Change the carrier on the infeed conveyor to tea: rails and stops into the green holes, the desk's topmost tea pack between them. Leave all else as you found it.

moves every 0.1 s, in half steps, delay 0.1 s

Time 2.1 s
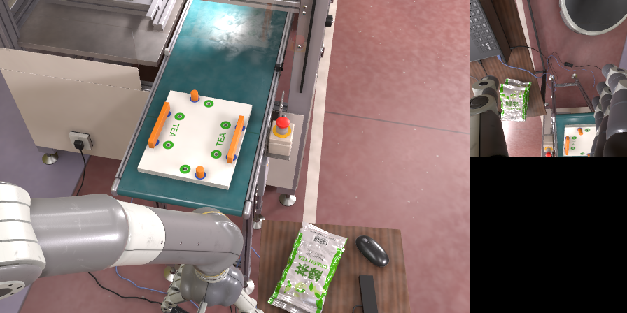C553 R490756354500600500405500532152t500408676i530590678m500590678r470590678e438612314

hold
B504500500
B513500500
B525500500
B537500500
B547500500
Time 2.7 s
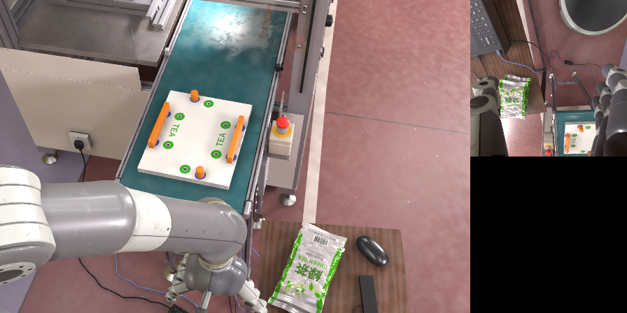C553 R492755361500600500405500532152t500408676i530590678m500590678r470590678e440612319

B554500500
B559500500
B561500500
B561500500
B558500500
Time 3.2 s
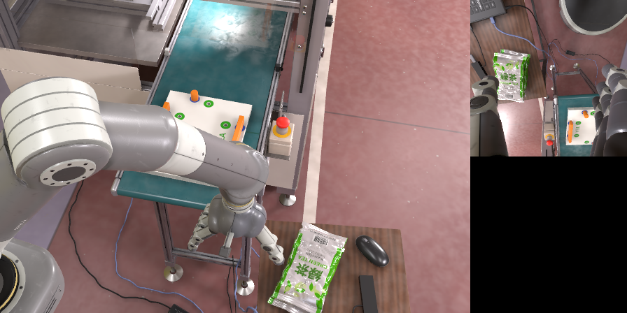C553 R503756395500600500405500532152t500408676i530590678m500590678r470590678e452612354

B552500500
B544500500
B534500500
B522500500
hold
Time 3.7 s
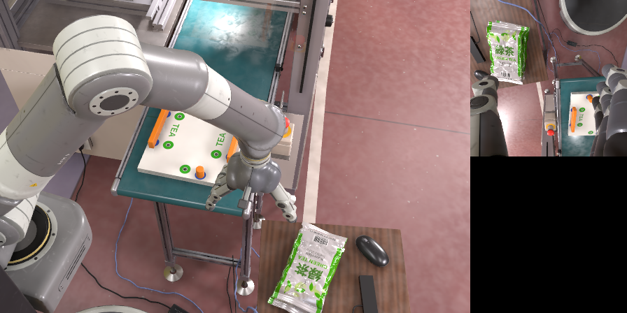C553 R510756415500600500405500532152t500408676i530590678m500590678r470590678e458612373

hold
hold
hold
hold
R498510520t500507500i500493500m500493500r500493500
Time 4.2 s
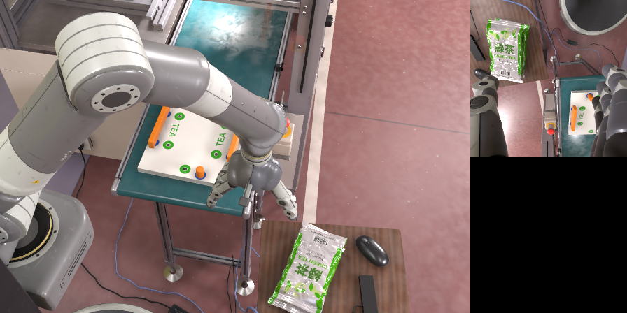C553 R510756416500600500405500532152t500408676i530590678m500590678r470590678e459612375

R495520542t500512500i500488500m500488500r500488500
R495530570499498502500i500489500m500489500r500489500
R493538590501496502500t500509499i500490499m500490499r500490499
R491542598501496502500t500507499i500490499m500490499r500490499
R488544599501496502500t500507500i500489500m500489500r500489500
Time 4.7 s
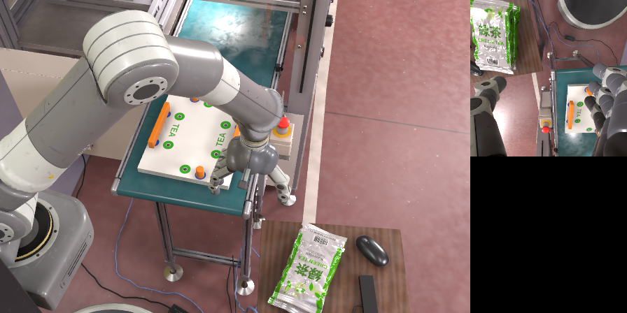C553 R509763433498600500405498530130t500421676i530574678m500574678r470574678e465618384

R490544600t500507500i500488500m500488500r500488500
R491544598501498502500t500507500i500488500m500488500r500488500
R491542598501496502500t500508500i500488500m500488500r500488500
R490542600t500508499i500488500m500488500r500488500
R490544600502498501500t500509499i500488500m500488500r500488500
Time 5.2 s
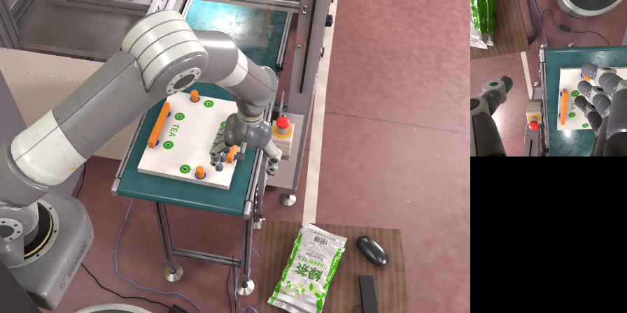C553 R506777463495600500404495528099t500432676i530555678m500555678r470555678e474635406

R490544600503496503500t500510500i500488500m500488500r500488500
R491542598t500511500i500488500m500488500r500488500
R493542598502496501500t500511500i500488500m500488500r500488500
R490544600502496501500t500511500i500495500m500495500r500495500
R490544600t500512500i500495500m500495500r500495500
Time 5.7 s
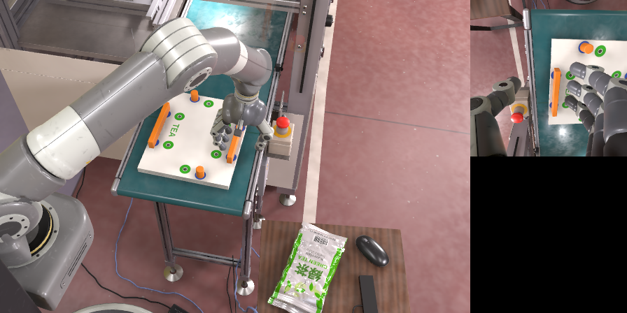C553 R503789491492600501403492524068t500447676i530538678m500538678r470538678e476655424

R492542594502500501500t500512500
R492538587502498501500t500512500
R494530567t500502500i500497500m500497500r500497500
R497518545t500508498i500494499m500494499r500494499
R500508521t500502500i500499500m500499500r500499500
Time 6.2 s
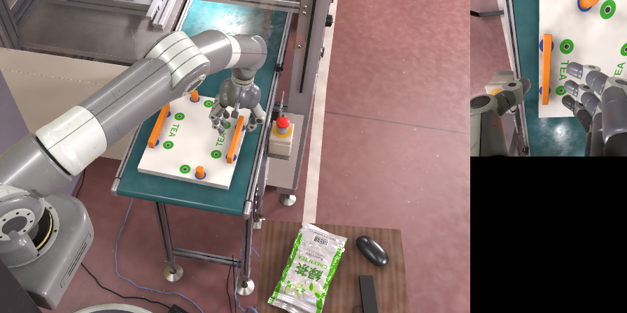C553 R501798512491600501403492523051t500459676i530534678m500534678r470534678e471673438

Rt500509498i500498499m500498499r500498499
R502500499502500501500t500501500i500503500m500503500r500503500
hold
Rt500498501
R498502499t500503501i500496501m500496501r500496501
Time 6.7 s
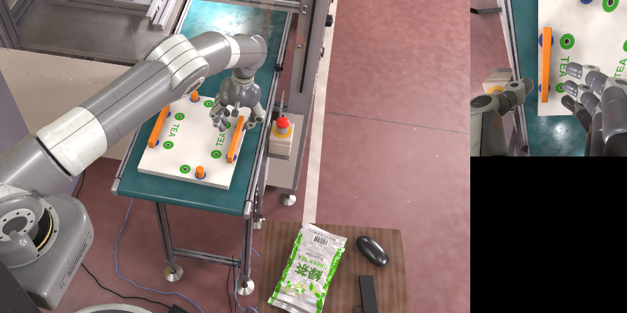C553 R502799513491600501403491523048t500463675i530535678m500535678r470535678e472674439

R498514499
R500528500t500504500
R500542500t500505500i500494500m500494500r500494500
R500548500t500505500i500494500m500494500r500494500
R500550500i500494500m500494500r500494500
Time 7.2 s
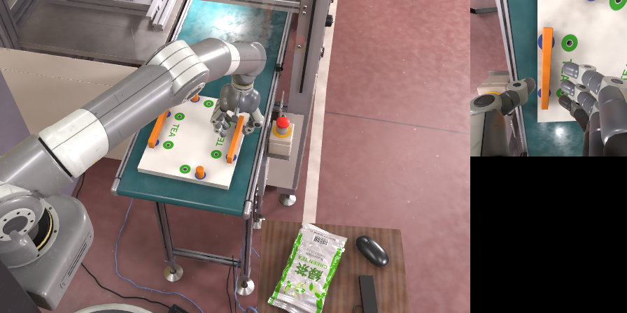C553 R501807513491600501403491523035t500469676i530527678m500527678r470527678e471681440

R500548500t500505500i500494500m500494500r500494500
R498540499t500505501i500494500m500494500r500494500
R498528501t500505501i500494500m500494500r500494500
R499514502t500505500i500494500m500494500r500494500
Rt500506500i500494500m500494500r500494500
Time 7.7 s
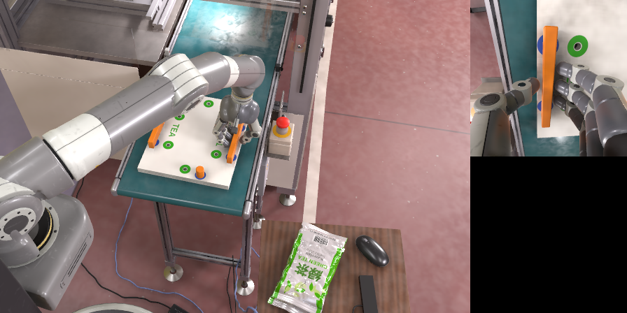C553 R501817513491600501403491523020t500475676i530519679m500519679r470519679e471689441

Rt500506500i500494500m500494500r500494500
Rt500506500i500494500m500494500r500494500
Rt500502499i500498499m500498499r500498499
Rt500508497i500496498m500496498r500496498
Rt500515493i500492496m500492496r500492496
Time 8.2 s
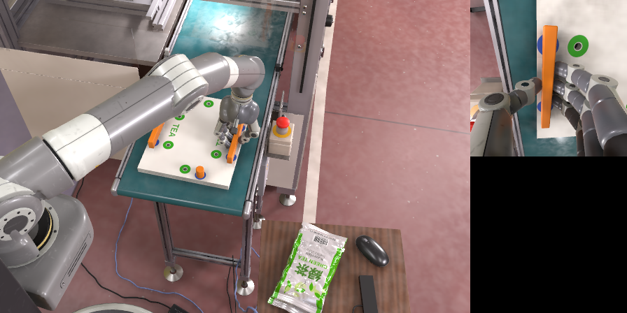C553 R501817513491600502403491523013t500478677i530514678m500514678r470514678e471689441

Rt500521491i500490496m500490496r500490496
hold
R500496500i500490496m500490496r500490496
R500482500t500519492
R498470499
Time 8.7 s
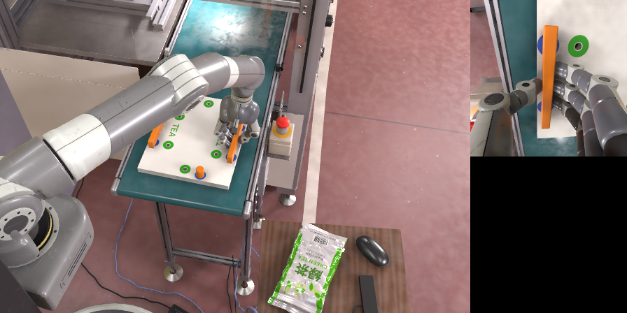C553 R501815513491600502403491523010t500480676i530514678m500514678r470514678e471688441

R487466502
R473470506
R457482512
R450496512
R462510507
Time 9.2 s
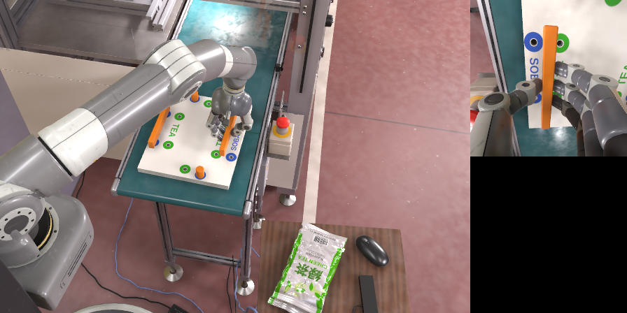C553 R493810515491600502403491523010t500480676i530514678m500514678r470514678e469679442

R480518504
R491514501
hold
hold
hold
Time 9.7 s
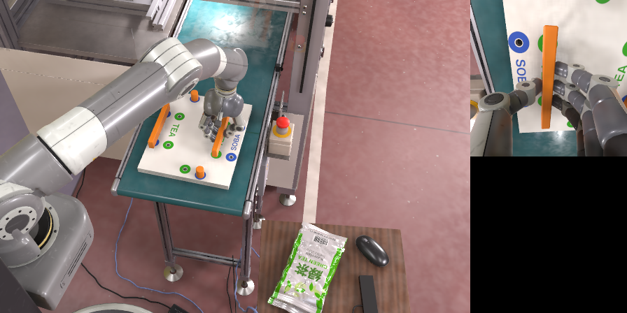C553 R490812515491600502403491523010t500480676i530514678m500514678r470514678e468680443

hold
R500500500
R498504499
R498506501
R499508502
R500508500
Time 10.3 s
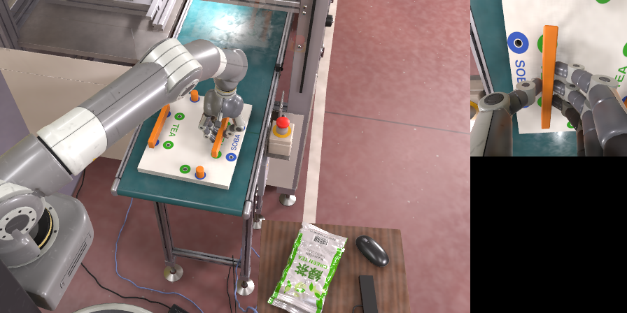C553 R490813516491600502403491523010t500480676i530514678m500514678r470514678e468682444

R501510498
R500508500
R500508500
R500508500
R500508500
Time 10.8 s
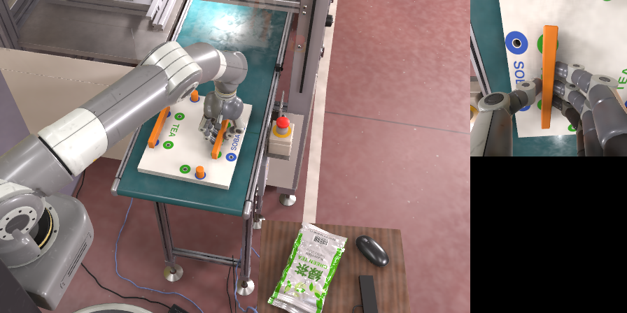C553 R490816516491600501403491523010t500480676i530514678m500514678r470514678e468684444

R500506500
hold
hold
Rt500514494i500492497m500492497r500492497
R500498500t500505498i500497499m500497499r500497499
R500494500t500499500i500501500m500501500r500501500
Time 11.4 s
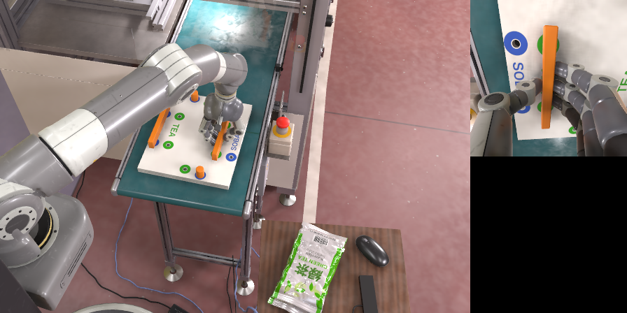C553 R490817516491600502403491523011t500480676i530514678m500514678r470514678e468685444

R500488500t500498500i500502500m500502500r500502500
R500468500t500497500i500504500m500504500r500504500
R496450501t500496500i500504500m500504500r500504500
R474446504t500489500i500514500m500514500r500514500e497450495
R448456511500500500500t500491500i500513500m500513500r500513500e490452499
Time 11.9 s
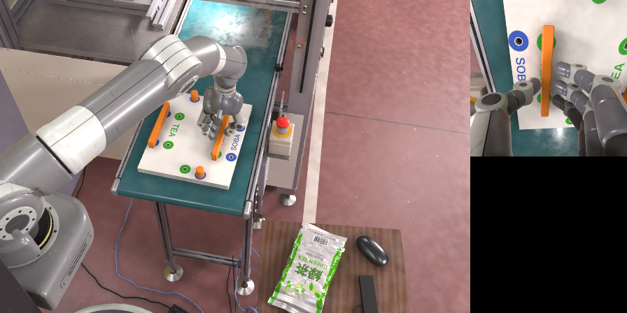C553 R487808516491600502403491523024t500474676i530520678m500520678r470520678e468676443

R427476519
R412494521
R406502521
R408502522
R408504522
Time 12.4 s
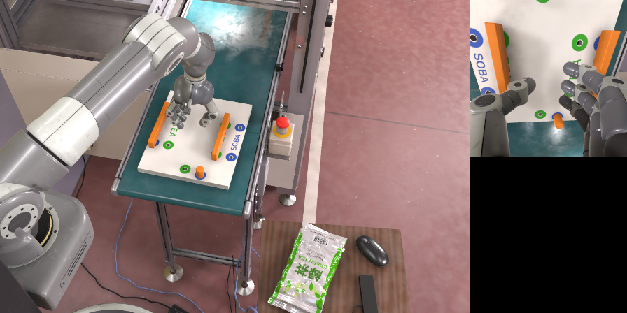C553 R466805521492600502403491523040t500467676i530530678m500530678r470530678e461669447

R409502522
R416502520
R426504517
R448512511
R472518508
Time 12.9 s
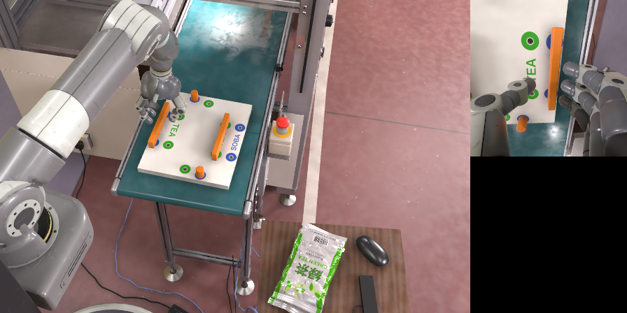C553 R444806527492600502403492523040t500467676i530530678m500530678r470530678e450667455

R489512503
hold
hold
hold
R502520501t500505500i500495500m500495500r500495500
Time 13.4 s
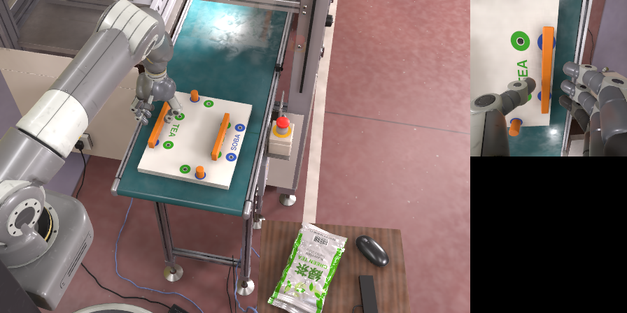C553 R441808527492600502403491523040t500467676i530530678m500530678r470530678e448669457

R500538500t500506500
R501540498i500495500m500495500r500495500
R502532501t500506500i500495500m500495500r500495500
R501518498t500505500i500495500m500495500r500495500
R500506500t500505500i500495500m500495500r500495500
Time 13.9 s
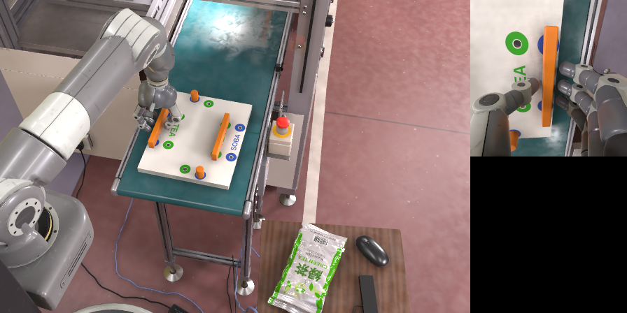C553 R442817527491600502403491523025t500475676i530523678m500523678r470523678e448676458

Rt500505500i500494500m500494500r500494500
Rt500505500i500495500m500495500r500495500
Rt500505500i500494500m500494500r500494500
Rt500506500i500494500m500494500r500494500
Rt500501500i500499500m500499500r500499500
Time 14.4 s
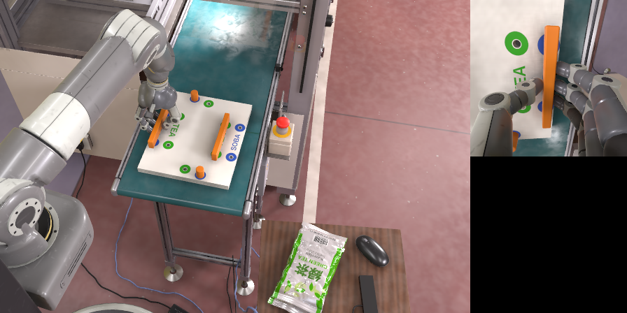C553 R441817527491600502403491523013t500480677i530516679m500516679r470516679e448676458

Rt500508497i500496498m500496498r500496498
Rt500515493i500493496m500493496r500493496
R500498500t500520491i500490496m500490496r500490496
R500482500
R502468499i500490496m500490496r500490496
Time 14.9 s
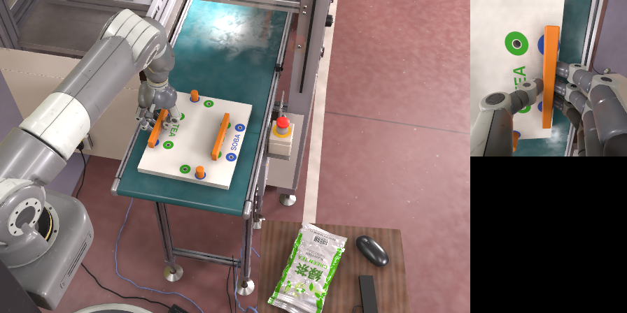C553 R441815527491600502403491523011t500482676i530515678m500515678r470515678e448674458

R513466498
R527470494
R543482490
R550496488
R536512490
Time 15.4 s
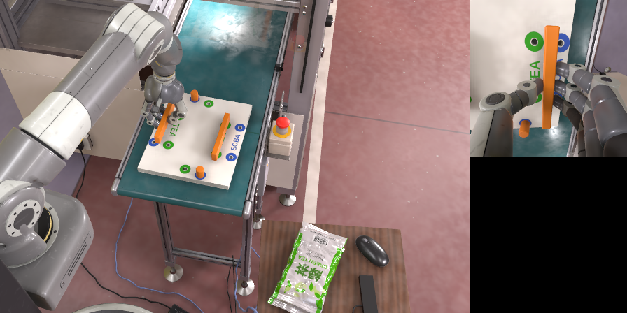C553 R450810525492600502403491523010t500482676i530515678m500515678r470515678e452670454

R518518495
R507512498
hold
hold
R500500500
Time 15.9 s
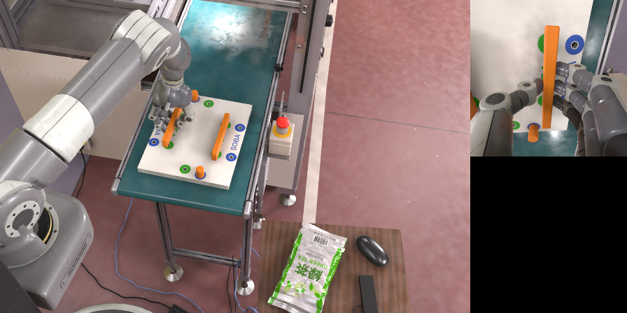C553 R453812524491600502403491523010t500482676i530515678m500515678r470515678e454673454

hold
R500502500
R502504501
R500506500
R500508500
R500508500
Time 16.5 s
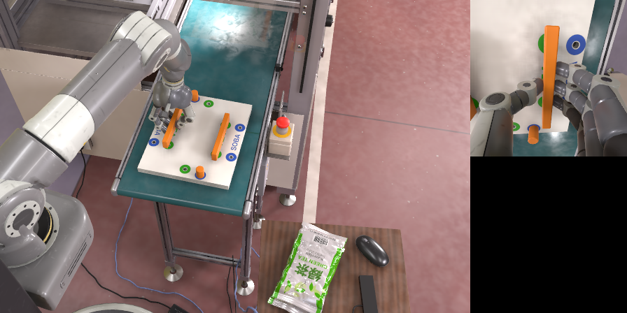C553 R453814524491600502403491523010t500482676i530515678m500515678r470515678e454674454

R500508500
R500508500
R500510500
R500510500
R500508500
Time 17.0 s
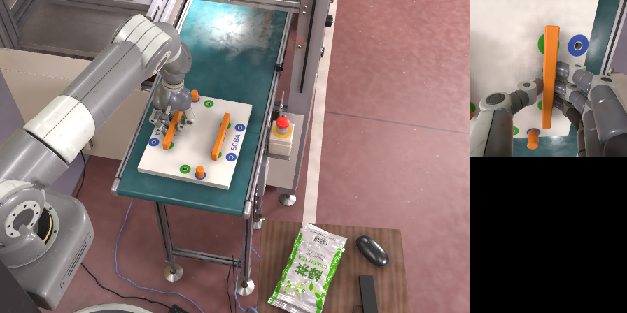C553 R453816525491600502403491523010t500482676i530515678m500515678r470515678e453676455

hold
hold
Rt500514494i500493498m500493498r500493498
R500498500t500505498i500497499m500497499r500497499
R500494500t500499500i500501500m500501500r500501500
R500488500t500498500i500502500m500502500r500502500
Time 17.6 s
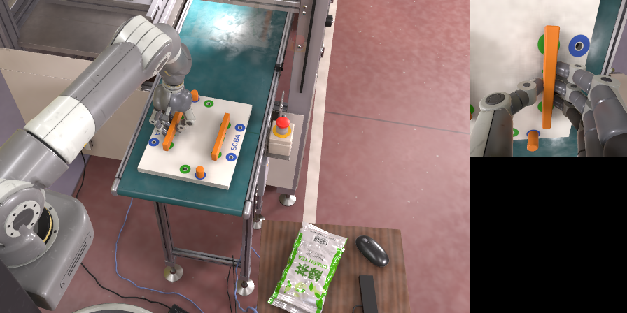C553 R453817525491600502403491523012t500481676i530516678m500516678r470516678e453676455

R501470498t500497500i500503500m500503500r500503500
R501450502t500496500i500504500m500504500r500504500
R509442519504500499500t500488500i500512500m500512500r500512500
R519450539509500499500t500484500i500516500m500516500r500516500
R529474561511500497500t500487500i500514500m500514500r500514500
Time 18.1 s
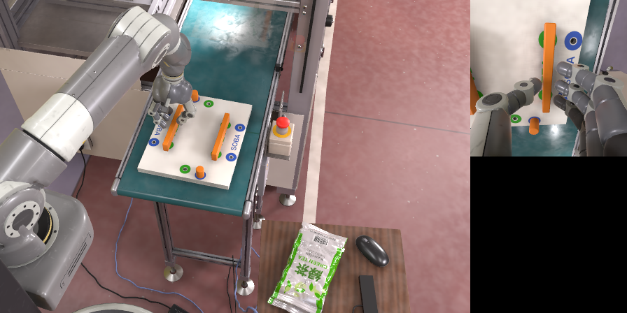C553 R454806528492600505403491523028t500473676i530524678m500524678r470524678e454669453

R537494576514500496500
R538506581516500496500
R539506583518500495500
R537504576520500496500
R532506566518500495500
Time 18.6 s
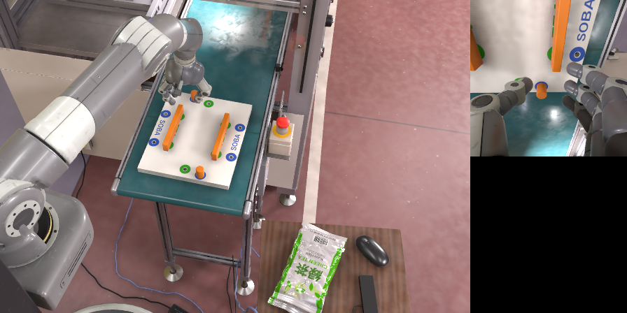C553 R464804547495599516403491522050t500463676i530535678m500535678r470535678e453679456

R522514544512500495500
R509518524
R503514509
hold
R502500501
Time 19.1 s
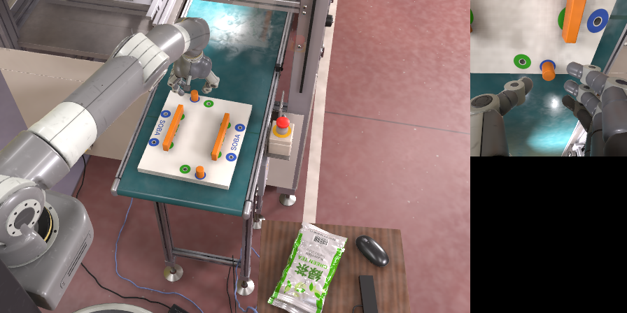C553 R468807558497597525403492521050t500462676i530536678m500536678r470536678e450690458

hold
R500502500t500505500i500496500m500495500r500495500
R500518500t500513500i500488500m500488500r500488500
R501536498i500488500m500488500r500488500
R501540498t500513500i500488500m500487500r500487500
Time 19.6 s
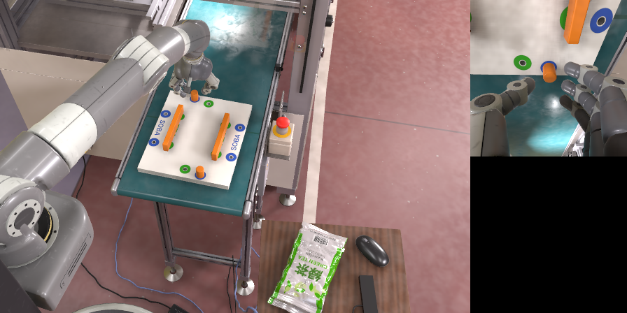C553 R469811557497597525403492521032t500471676i530527678m500526678r470526678e450694458

R502532501t500503499i500499499m500498499r500498499
R500518500t500506498i500497499m500497499r500497499
Rt500508497i500496499m500496499r500497499
Rt500510497i500494499m500494499r500495499
Rm500494498
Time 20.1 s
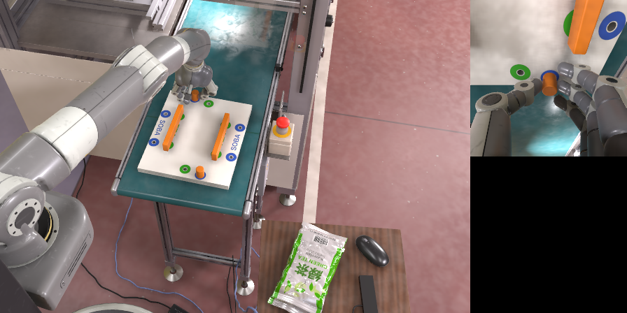C553 R469816557497597525403492521020t500480675i530519677m500523678r470519677e449698458

Ri500497499m500491497r500496499
Rt500506498i500498499m500490497
R500500500
Ri500499500
hold
R500496500m500489497
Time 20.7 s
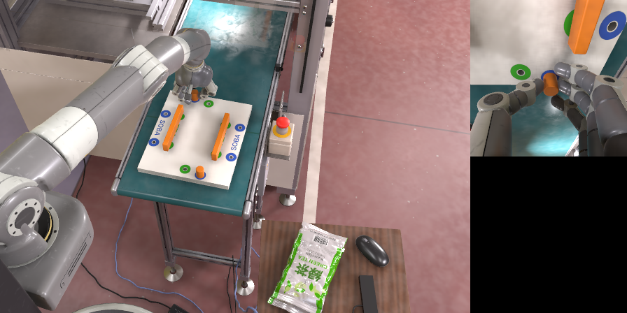C553 R469816557497597525403492521019t500481674i530516676m500524678r470516676e449698458

R500484500i500499500
R502470499
R515466492
R529472486
R544484480
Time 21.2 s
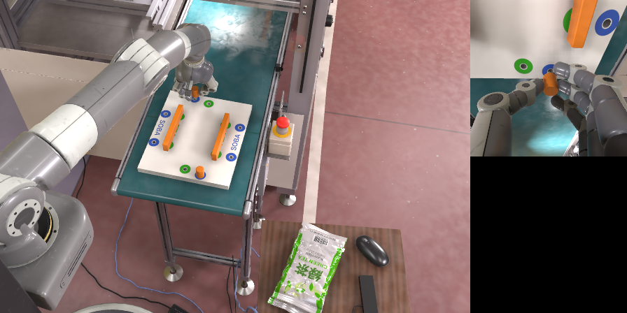C553 R471810556498597525403492521019t500481674i530515676m500523678r470515676e452691457

R548496479
R537510482
R520520489
R507514496
R502504499
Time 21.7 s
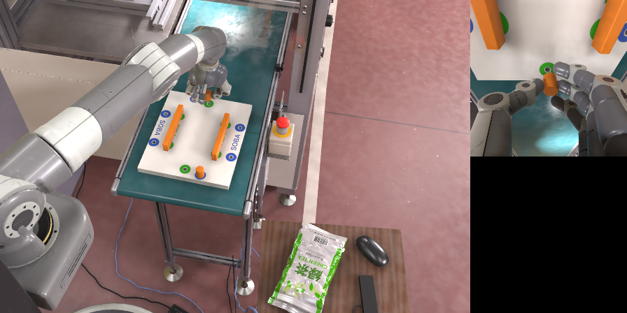C553 R480811552497597525403492521019t500481674i530515676m500523678r470515676e456694454

hold
hold
hold
R500504500
R498506499
R498508499
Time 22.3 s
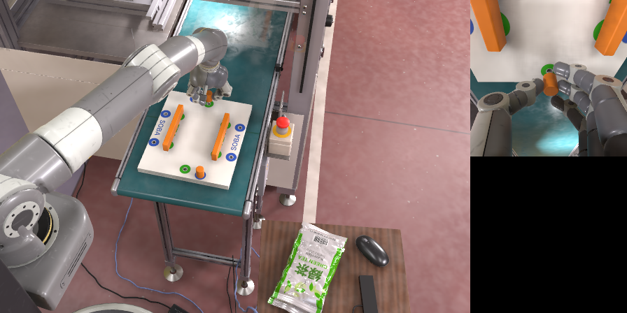C553 R481812552497597525403492521019t500481674i530515676m500523678r470515676e456695454

R500508500
R500510500
R500508500
R500508500
R500508500
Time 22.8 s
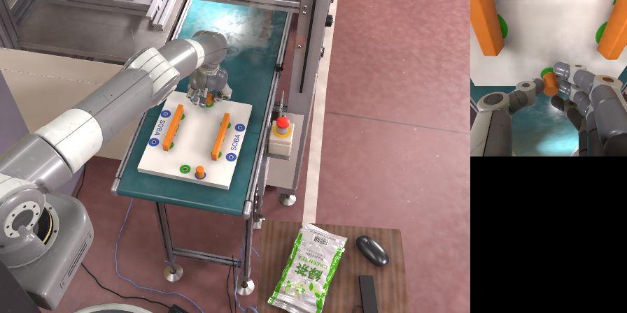C553 R480814552497597525403492521019t500481674i530515676m500523678r470515676e455697454

R500510500
R500510500
hold
hold
hold
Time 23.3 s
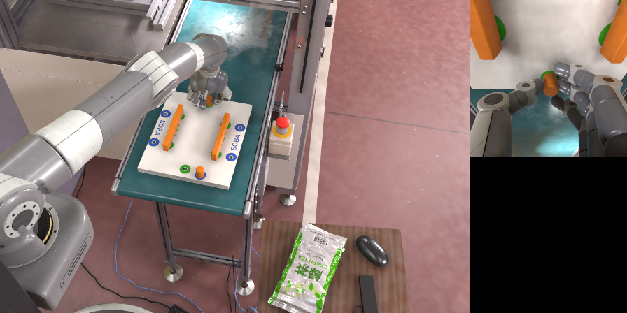C553 R480816552497597525403492521019t500481674i530515676m500523678r470515676e455699454

R500500500t500503499m500494498
R500498500t500499500m500499500
R500494500t500498500i500502500m500501500r500502500
R500488500t500497500i500503500m500503500r500503500
R500464500t500497500i500505500m500504500r500505500
R500444494t500492501i500510501m500507500r500510501
